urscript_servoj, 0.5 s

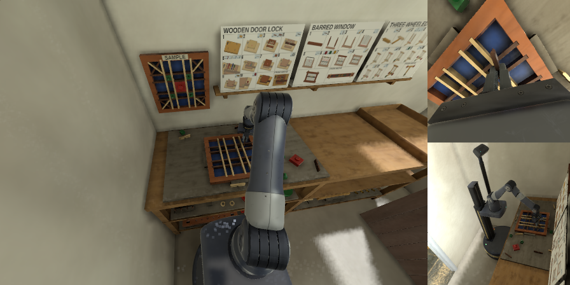R joints 15 57 65 -1 53 9, 615 -152 97, 7 -3 -100, -40 -92 0, 7. Torso joints 545. Base. Head -8 48. Camera 20 141 769, 66 -10 -74, -15 -99 0
servoj([0.2624, 0.9921, 1.1380, -0.0179, 0.9331, 0.1593])
rq_move(238)
set_torso([0.545])
set_base([0.000, 0.000, 0.0000])
set_head([-0.1476, 0.8365])

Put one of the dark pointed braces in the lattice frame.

servoj([-0.0114, 1.0156, 1.0935, -0.0819, 0.9482, 0.7299])
rq_move(255)
set_base([0.000, 0.000, 0.0001])
